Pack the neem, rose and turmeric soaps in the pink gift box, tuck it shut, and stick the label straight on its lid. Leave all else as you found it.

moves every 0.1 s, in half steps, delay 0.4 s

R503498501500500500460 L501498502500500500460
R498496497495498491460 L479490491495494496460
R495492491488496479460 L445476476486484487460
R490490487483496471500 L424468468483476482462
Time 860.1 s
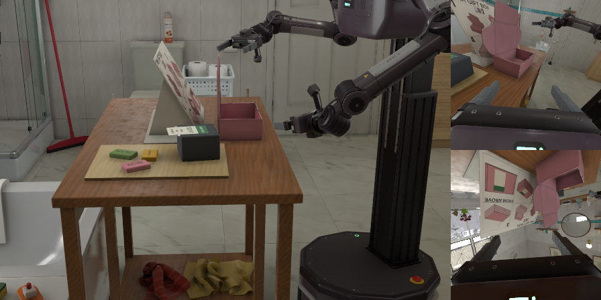C519 R508584782441518421580495440110e623573824 L552616651464525590592490539110e640545602

R490490487484496468460 L418464466482474480500
R491490489485496467467 L417464465480472481500
R491488489485496467500 L417462465481472483500
R492488486485496467500 L419464464482472485500
R492488486485496467500 L418464462482470485500
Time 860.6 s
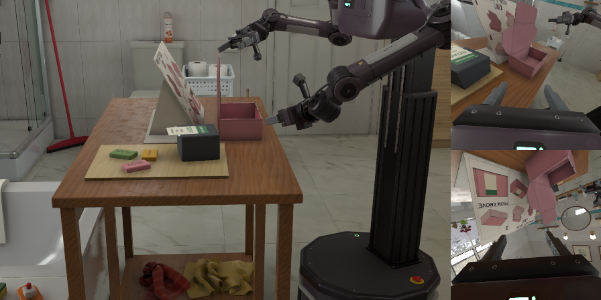C519 R506583779446519418579476443076e619574826 L539612646456538582584486552071e638543601

R490488487485498467500 L420464461482470485500
R490488487487498466500e464484518 L421462463482470485500
R493490488487498466500e466476524 L421460463483468487500
R493488488490498467500e463482517 L421460463484468488500
R492488486490498467500e459488510 L421462463482468489500
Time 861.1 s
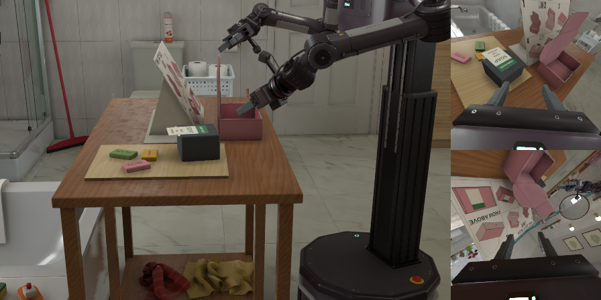C519 R503580776456523413568444452050e609573829 L516602636444558560564485575069e630539601

R490488487490498467500e460476519 L420462461482466489500
R493488488491496464500e461472520 L421462460483466491500
R493488488492498466500e459478512 L425460462484468493500
R495490491495500475500 L447470473488478495500
L480486489494490497500
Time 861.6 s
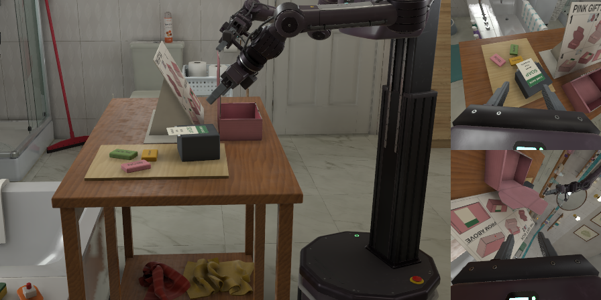C519 R500577772466525409546420461050e599569834 L493592625439572531537492592069e613534605

R505496497499500498500
R507496496 L508498498
hold
hold
hold
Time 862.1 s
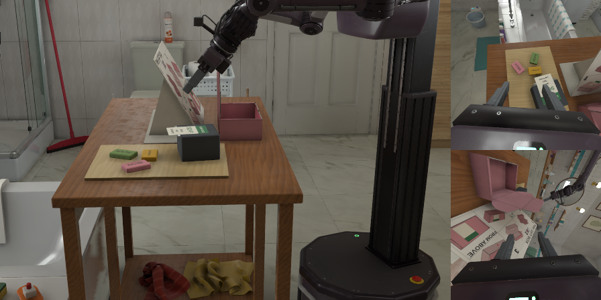C519 R498576770473527408527410466050e592564837 L478585619439578511518500598069e597528614

L503502501
hold
hold
hold
L504498500 B503503495
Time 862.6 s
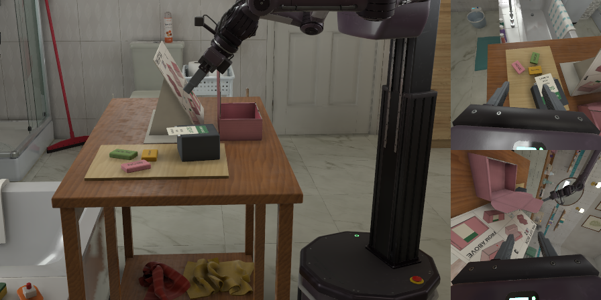C519 R498576770473527408527410466050e592564837 L479585619438578511518500598069e597528614

B511512481
B522523463
B531532448
B535536441
B536537440
B534534444
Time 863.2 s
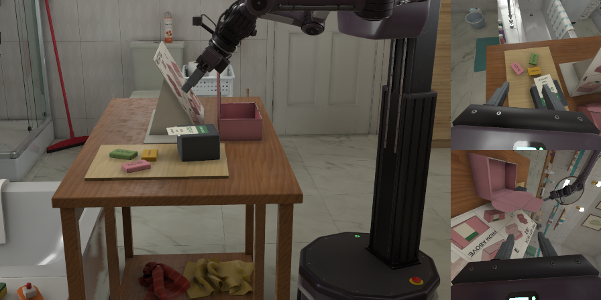C519 R499576771471526408527410466050e594564835 L476584621438578512520500598069e593528612

B527527455
B516517471
B506506489
L510492506499500503500
hold
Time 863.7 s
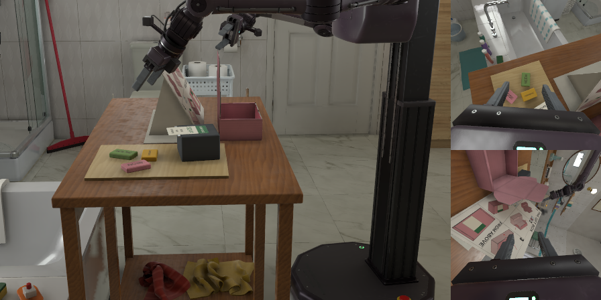C519 R498576775452527417518410460050e605564819 L443586633443578526541499591069e557528601

hold
hold
hold
hold
hold
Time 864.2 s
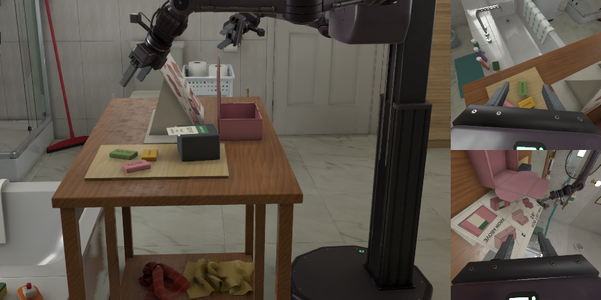C519 R499575778448527419517410460050e608564814 L437584639443578528545501589069e549528598

hold
hold
R502500499
R501508497e494508501 L502508499e495510507
R502520496e494522501 L502522499e497522506
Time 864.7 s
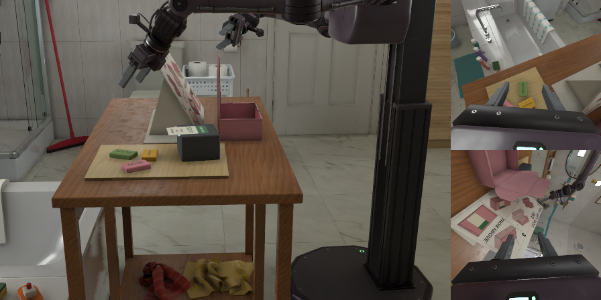C519 R498576777448527419517410459050e607564815 L437585638444578528545500589069e549528599

R503532498e497534502 L503536498e496536505
R502542499e497540502 L503542498e496544505
R502552499e496542500 L503552498e497548506
R503544498e496540500 L502544499e497542506
R503538498e496540500 L502540499e496540505
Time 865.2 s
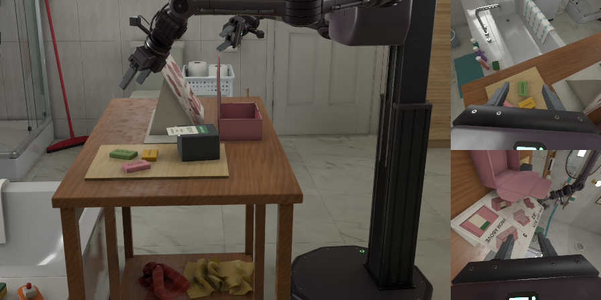C519 R498578777448527419517410459050e607566814 L437588638444578528545500589069e548530599

R503538498e497540502 L504536500e496540505
R503540498e497540502 L504540500e496542505
R502538499e494540501 L503538498e497542506
R502538499e494538501 L503538498e497540506
R503536498e497538502 L503536498e496538505
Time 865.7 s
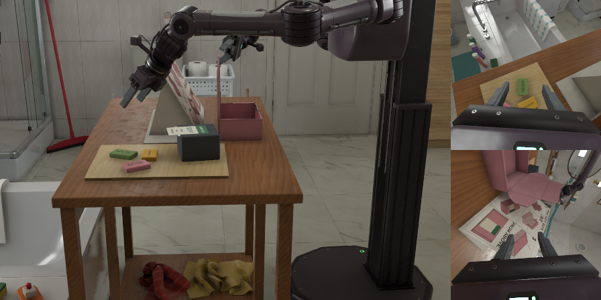C519 R498591777448527419517410460050e608578814 L437600638444578528545500589069e549542599

R503534498e497540502 L502534499e496540505
R502526499e494540501 L502528499e494538506
R502514499e494526501 L502516499e496524505
hold
hold
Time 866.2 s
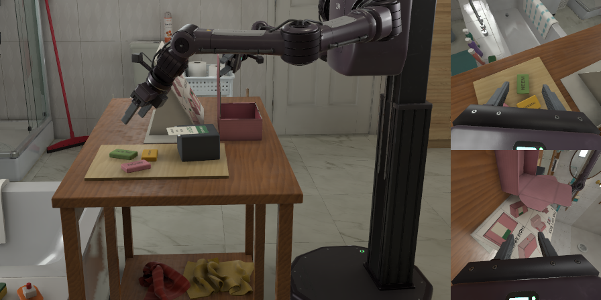C519 R498602777448527419517410460050e608589814 L437612638444578528545500589069e549554599

hold
hold
L503500498
R500498496496500493500 L496518500500498500500
R494494490491500480500e479480516 L484550505500492500500
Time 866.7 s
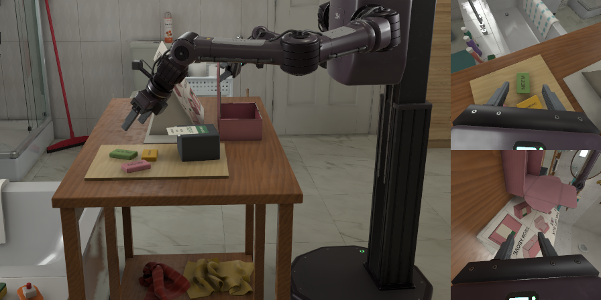C519 R498606778448527419517410460050e607595815 L437615638443578528545500589069e548559599

R489492485485498470500e470468524 L473576509500488500500
R488494486483498466500e464472521 L468578509500488500500
R489494488485500467500e461482513 L472566507500492500500
R492490486487500466500e463480512 L480548505
R495492487489500474500e472476512 L489526504
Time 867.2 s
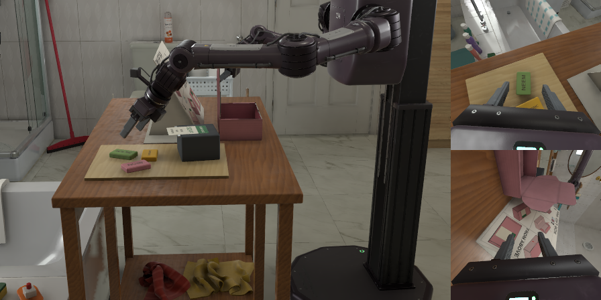C519 R497606776451528418507407464050e606593816 L434623639443578526542500591069e547561602

hold
hold
hold
R503498498 L503498498500500500470
hold
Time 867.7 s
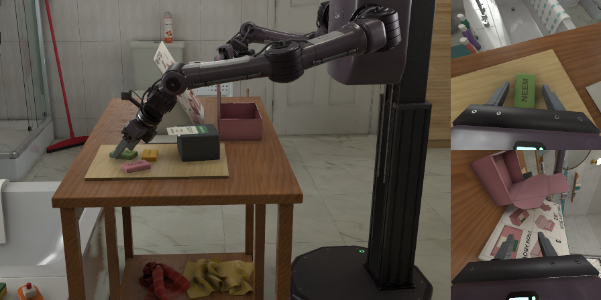C519 R494604773459529414481405477050e597587820 L427637642442578524538500593069e541567615

hold
hold
hold
hold
hold
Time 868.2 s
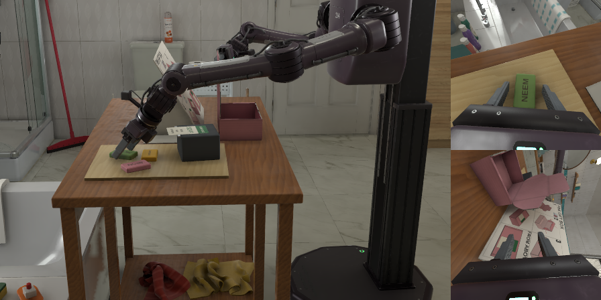C519 R494604773459529414481405477050e597587820 L427637641442578523537500593069e541567615

hold
R500496496498500492500 L505478501501500502494
R494492490491498477500 L511440503
R492490486488498468500e460474511 L526416506
R492490486490500467500e464466514 L552416514
R492492486490500467500e464468509 L576428516501500497500
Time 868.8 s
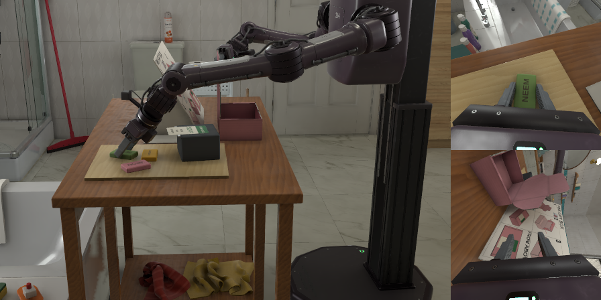C519 R494604773459529414481405477050e597587820 L427637641442578523537500593043e541567615

R491490484491500464500e458472503 L591440517501496497500
R489492485491500464500e458468503 L599456515500492493500
R490492487492500466500e460470502 L604468512498488489500
R490492487493502465500e461474500 L606474512500484488500
R492492486493502465500e461476497 L609478513500480488500
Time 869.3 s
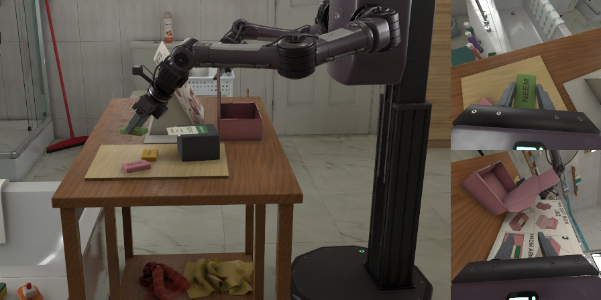C519 R491603770468531410455412485050e589580823 L438618644441578523537500593043e548561600

R492490486494500466500e454478492 L608482511499480487500
R491492484496500465500e451482487 L607486514497482488500e508478486
R489492485495500464500e452482484 L608490519497480488500e508460493
R491492484495500464500e451482482 L607492521497480488500e499446498
R491492484498502464500e449484483 L606494531498480489500e488438511
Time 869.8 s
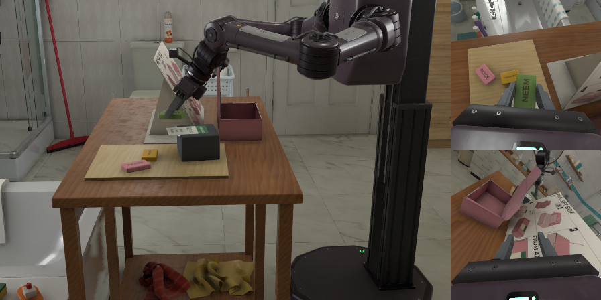C519 R487601767479532408428431493050e579572824 L466609648445582515525498597043e559559587

R492492486500502463500e449482479 L603498542498480489500e474434527
R492490486500500463500e446476474 L596502553497482490500e461430544
R489490485500500463500e445470472 L584506565498488492500e450426561
R489492485501500465500e446464471 L569510580e447424579
R491492484501500465500e450456469 L555512591e448422602
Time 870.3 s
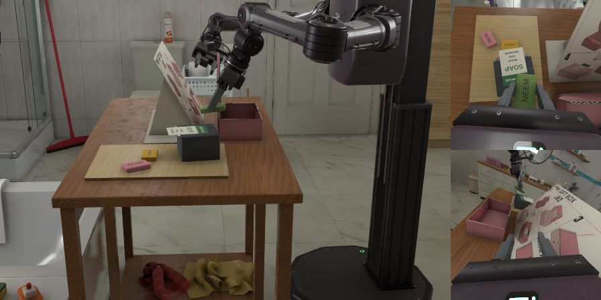C519 R483599763490533406408460496050e567567820 L495606654451587504506498600043e561547585

R493494488502502471500e459462473 L540514597e456424620
L524514602e465432631
R505498497 L513516603e479442635
L506516603500500500500e487464630
L499516602e486496616
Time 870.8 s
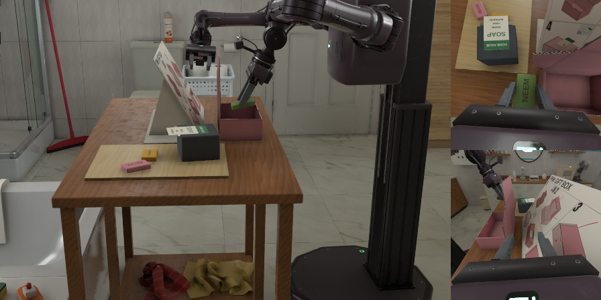C519 R480597760502534406400494496050e553558814 L515608673455589499497500600043e549527604

L493516603e487516605
L489516601
L488516599
L491512577
L499504535
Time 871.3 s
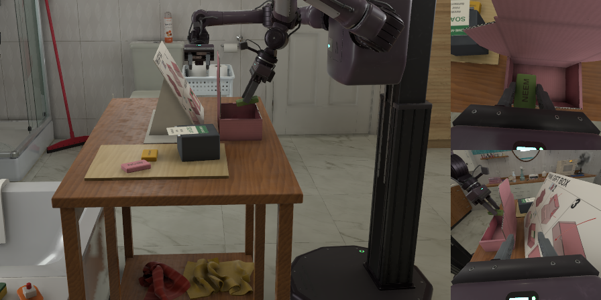C519 R479597760503534406400500497050e552556813 L518613702456590498497501600043e543514640

hold
hold
hold
hold
hold
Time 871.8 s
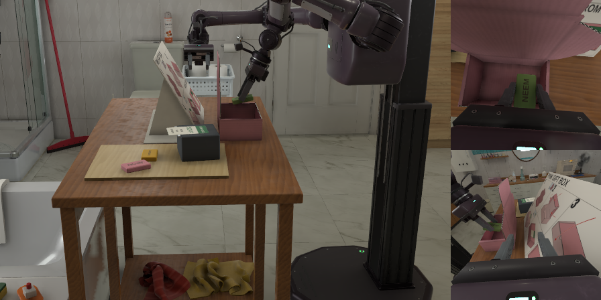C519 R479597760503534406400500497050e552556813 L516617724456590498497501600043e543520661

R507498496 L501498497
R508496493
L502496496
hold
L502498499
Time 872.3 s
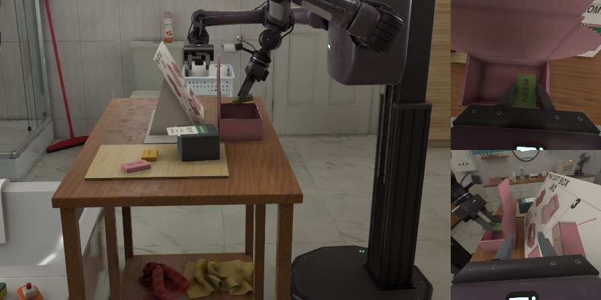C519 R479597760503534406400500497050e552556813 L516617724456590499497500600043e543520660

R505498497 L502500499
L496526498
L487558498
L484572500501498502500
L486572499e483562514
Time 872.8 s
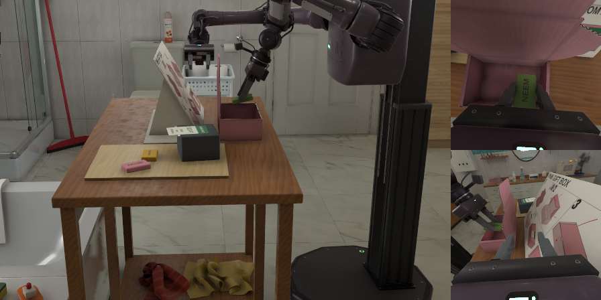C519 R480597760503534406400500497050e553556813 L516617724456590499497500600043e543520660

L493560500e484558505
L499546498500500500510e488548500
L503528498500500500508e493534500
L503512498
L503508498
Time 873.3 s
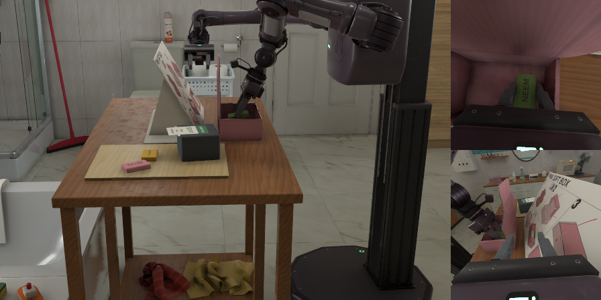C519 R480597760503534406400500497050e553556813 L512633724455589498496500600043e540530663

hold
hold
hold
hold
hold
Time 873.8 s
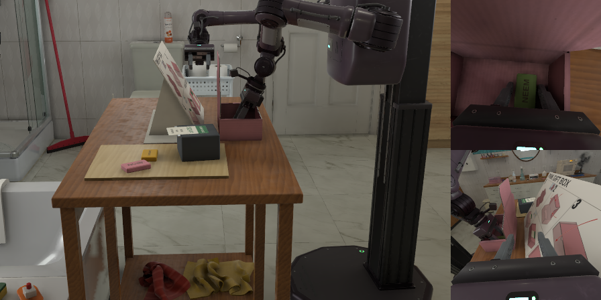C519 R480597760503534406400500497050e553556813 L512639724455589498496500600051e538537663

hold
L502462496
L506426494
L509410488
L515414478e509446467
L516442444e511438452
L519476408500500500518e509452428
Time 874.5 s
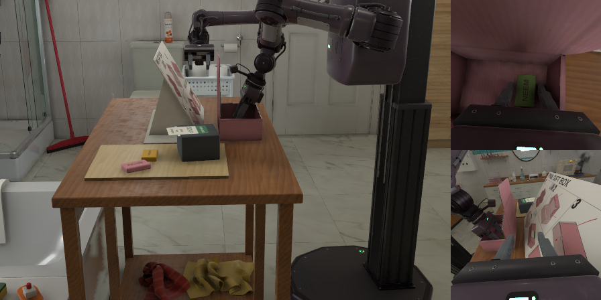C519 R480597760503534406400500497050e553556813 L512633724455589498496500600051e538535662

L517492393e505472409
L513494391e508484403
L509492391e515488399
L505490393e523490396
L498488393499494498500e532492399
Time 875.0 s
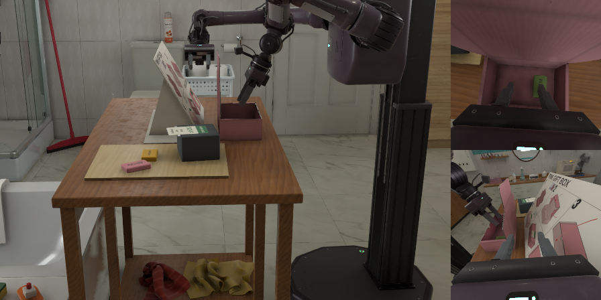C519 R480597760503534406400500497050e553556813 L516618709455589498496500600051e540520649

L491486392498490501500
L482484393498484501500
L474480395498478501500
L463478399498478501500
L452478405498478504500e536500451
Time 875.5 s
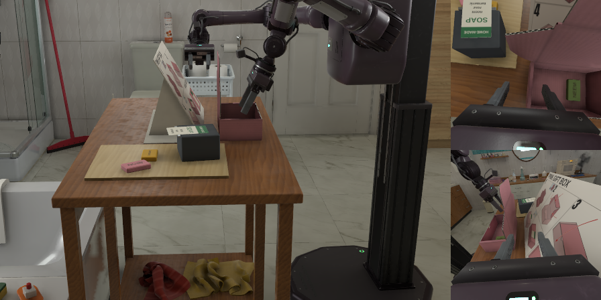C519 R480597760503534406400500497050e553556813 L515616679456590497494500600069e546516620

L438478413498476504500e525500472
L427480422498476504500e512504484
L419484431498478504500e496508500
L412490440499478505500e484508512
L408498449497478506500
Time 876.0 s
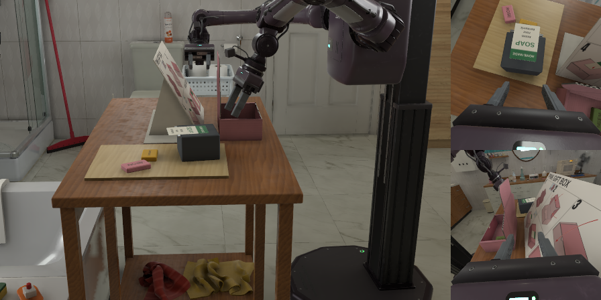C519 R480597760503534406400500497050e553556813 L505610652455589487474501597069e558517599

L407506455497478506500
L406516457500480507500
L409528458500484507500e456550528
L413538458e458558527
L417546456e461564525
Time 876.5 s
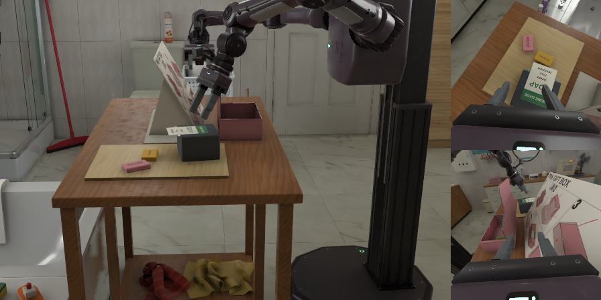C519 R480597760503534406400500497050e553556813 L480608635456587476454501589069e556518599

L422550457e465564527
L433550460
L461532476
hold
hold
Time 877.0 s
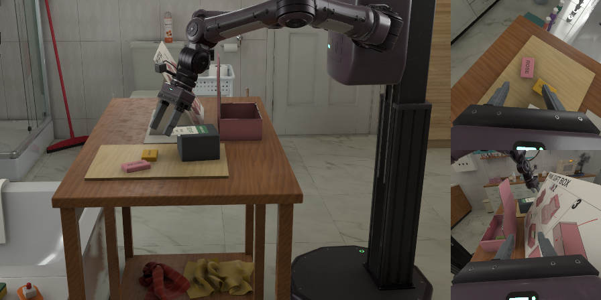C519 R480597760503534406400500497050e553556813 L455618623456585471446500584069e546531606

hold
hold
hold
L502502499
hold
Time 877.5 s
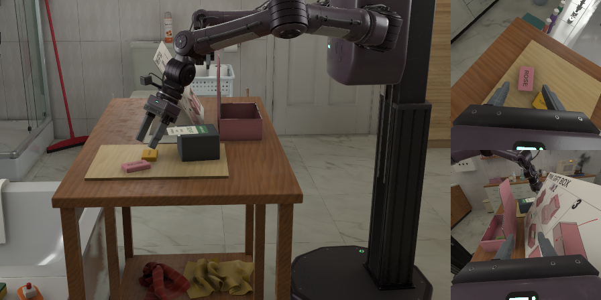C519 R480597760503534406400500497050e553556813 L447623619456585471446500584069e542538610

hold
hold
L483532487
L464566474500502500500e475570533
L467570475e481568534
L479548480
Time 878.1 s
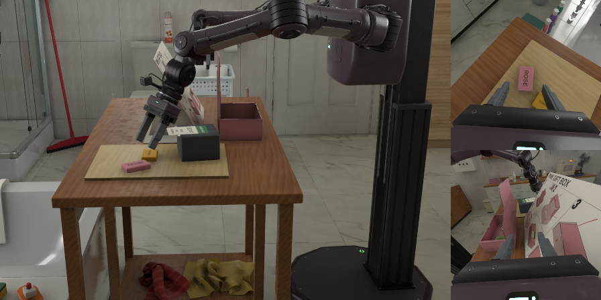C519 R480597760503534406400500497050e553556813 L447624619455585472446500584069e542538610

L491520492
hold
hold
L503500498500500500470
hold
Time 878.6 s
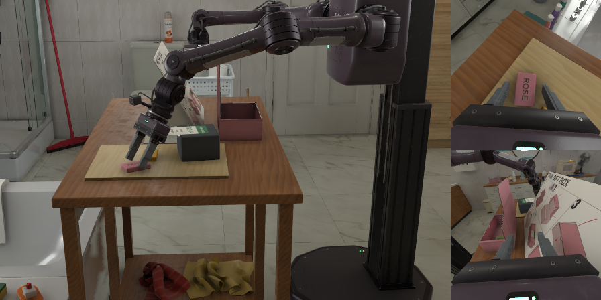C519 R479597760503534406400500497050e553556813 L440637615456585472447500585069e539549616

hold
hold
hold
hold
hold
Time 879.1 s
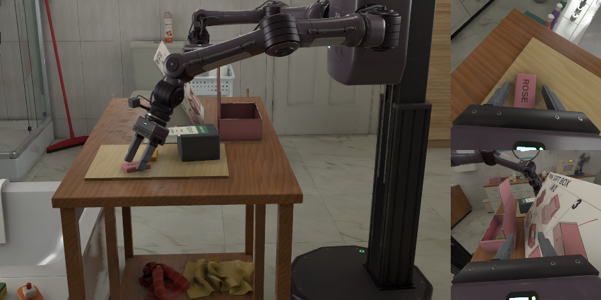C519 R480597760503534406400500497050e553556813 L440638615455585472447500585069e538550617

hold
L504492500
L507460500500500500494
L512426505
L531410517
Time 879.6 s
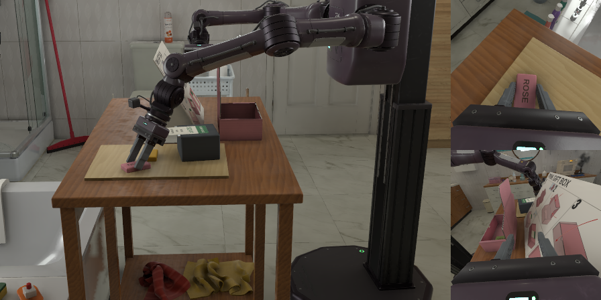C519 R480597760503534406400500497050e553556813 L440638615455585472447500585043e538550617

L550416531
L565430541
L575446547
L582460550501504497500
L587470551502510496500
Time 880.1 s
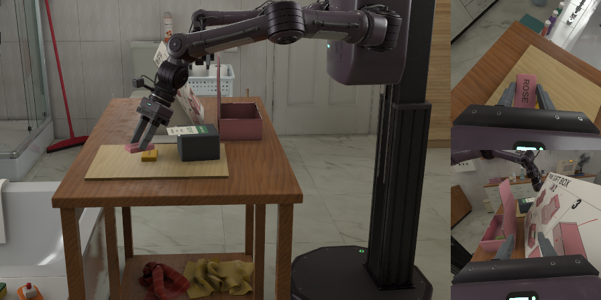C519 R480597760503534406400500497050e553556813 L444622618455585472447500585043e541541612

L591478554501518495500e528474472
L594484554500524493500
L594490554502526492500
L594494554503526494500
L593498557503526494500e519490485
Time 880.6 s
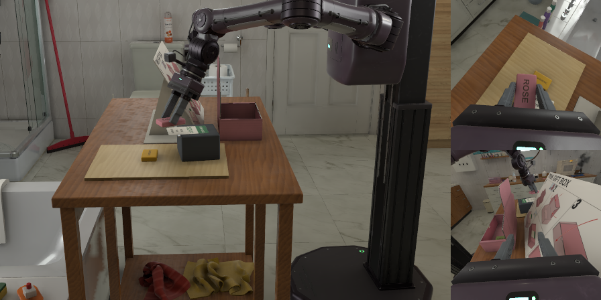C519 R480597760503534406400500497050e553556813 L465610631454585475452500588043e549531601

L591500558503528494500e518474494
L590502564501528495500e509474504
L587506567501526495500e498486508
L580510574502522496500e484494521
L571514579503518498500e470494540
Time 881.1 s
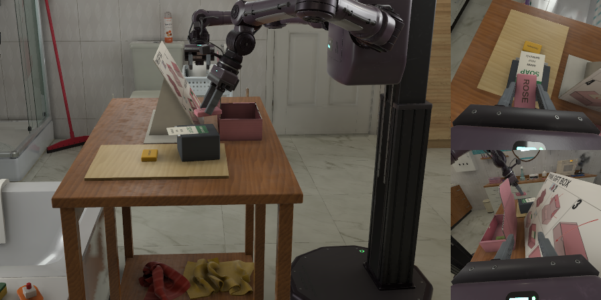C519 R480597760503534406400500497050e553556813 L490607646454588487475501597043e557526594

L557518587502510499500e455478570
L541518592e449468599
L527520595e448484611
L514520600e451504607
L505522596e459514605
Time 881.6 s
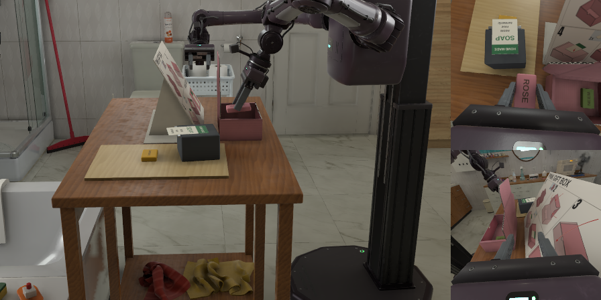C519 R480597760503534406400500497050e552556813 L512610666455589498495500600043e555522598

L499520586
L500510553
L503502517500502500500
hold
hold
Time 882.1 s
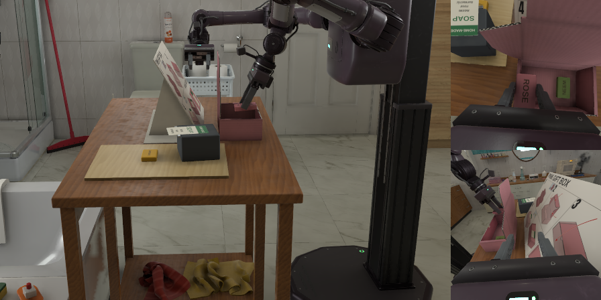C519 R480597760503534406400500497050e552556813 L516616693456590498496500600043e542519628

hold
hold
L502496499
hold
hold
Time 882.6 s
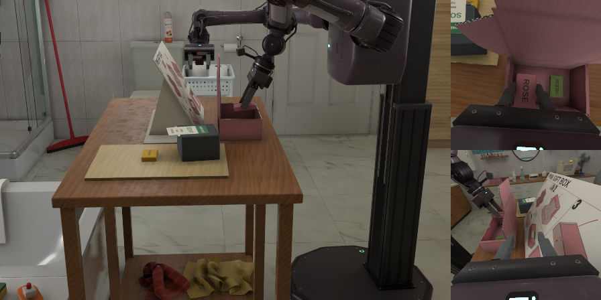C519 R480597760503534406400500497050e553556813 L516617698456590498496500600043e541520635

hold
hold
L494530497
L486564496
L485576497
L487572498
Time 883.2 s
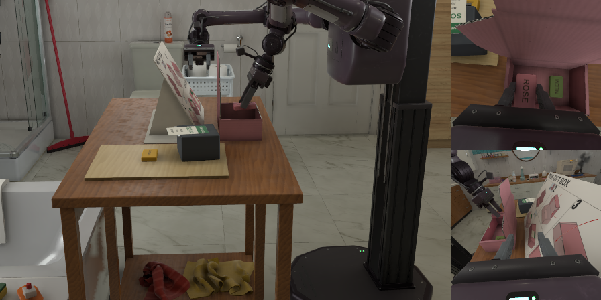C519 R480597760503534406400500497050e553556813 L516617698456590498496500600043e541520635

L495558499
L502542499501500502510e493524511
L503524498501500502508e496512509
L502510499
hold
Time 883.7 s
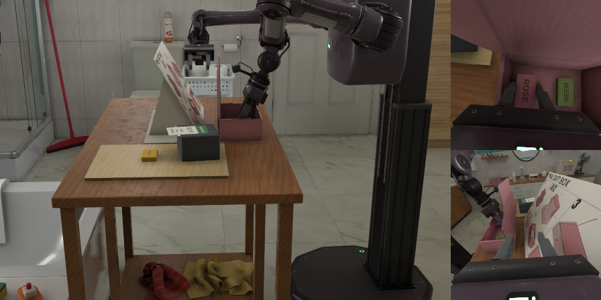C519 R480597760503534406400500497050e553556813 L513632698456590498496500600043e537529638

hold
R504498495
hold
L503498498
hold
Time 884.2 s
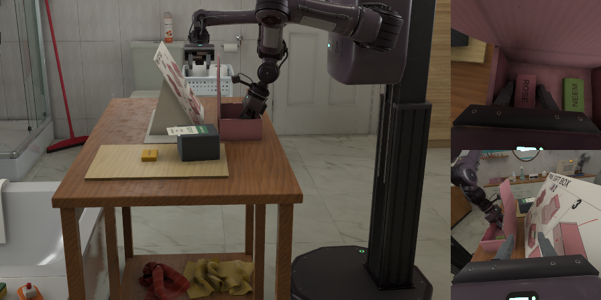C519 R480597760503534406400500497050e553556813 L512639698455589498496500600053e536533640

hold
L504462500
L505426501
L508408502
L510406497500500500540
L506412466499500498540e528450452
L502424432499500498540e544438428
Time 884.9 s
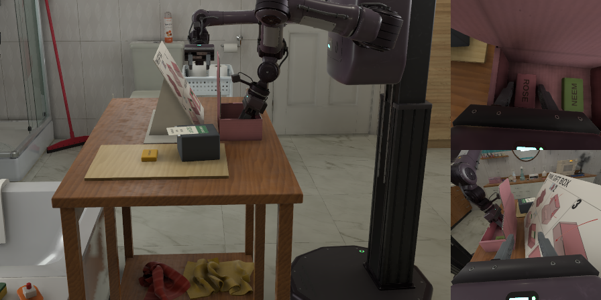C519 R480597760503534406400500497050e553556813 L513636698455589498496500600051e536531639

L498430416500500500540e556438417
L492432414502500499532e559456410
L487434417501498495500
L478438418499498491500
L463444420499498491500
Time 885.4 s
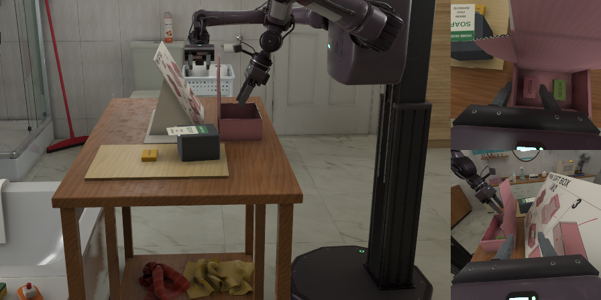C519 R480597760503534406400500497050e553556813 L514612691456590498497500600065e544516627

L451450422501496490500
L437466430501496490500
L423484438499498491500
L414506448499498491500e478510517
L410524457499496491500e464512530
